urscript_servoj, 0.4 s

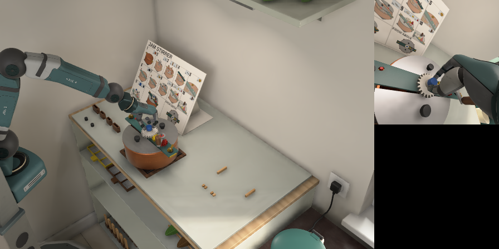R joints 47 16 112 14 0, 446 -389 168, 1 -1 -100, 69 -73 2, 10, tips 15 29 125, 15 64 126, 7 44 71. Torso joints 624. Base. Camera -647 -1158 1270, 68 37 -64, 45 -89 -4
servoj([0.8164, 0.2757, 1.9619, 0.2384, -0.0016])
rq_move(229)
set_thumb([0.015, 0.029, 0.125])
set_index([0.015, 0.064, 0.126])
set_middle([0.007, 0.044, 0.071])
set_torso([0.624])
set_base([0.000, 0.000, 0.0000])

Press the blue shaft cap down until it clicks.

servoj([0.8160, 0.2731, 1.9582, 0.2444, -0.0014])
rq_move(255)
set_thumb([0.016, 0.034, 0.123])
set_index([0.016, 0.058, 0.125])
set_middle([0.007, 0.044, 0.066])
